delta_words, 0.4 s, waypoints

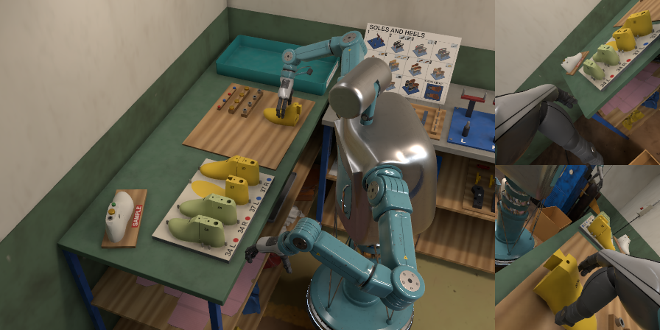R 128 1375 1864, 0 100 0, -40 0 -91, 83, tips 15 -2 125, 21 96 125, 4 96 125. L 31 1249 941, 0 100 0, 91 0 -41, 96, tips 15 12 123, 21 -106 124, 4 -106 125. Base. Camera 2246, -2 67 74, 100 3 0

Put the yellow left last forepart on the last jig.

R down 29 cw 1 close 1t500500500i500500500m500500500 L right 0 tipaway 0t500500500i500500500m500500500 B500500500
